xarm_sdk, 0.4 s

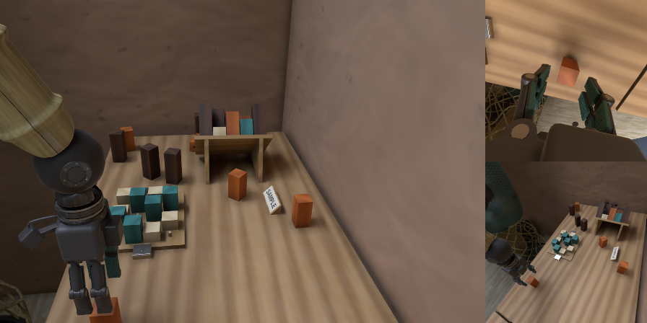R 399 -583 122, 2 1 -100, -46 -89 -1, 62. Base. Camera 335 -1075 591, 50 73 -47, 83 -55 3
arm.set_servo_cartesian([399.1, -583.2, 121.9, -179.3, -0.7, -27.6])
arm.set_gripper_position(469)
base.move(0.0, 0.0, 0.0)

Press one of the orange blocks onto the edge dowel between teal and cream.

arm.set_servo_cartesian([397.4, -587.7, 120.6, -179.7, -0.7, -27.6])
base.move(0.1, 0.0, 0.0)
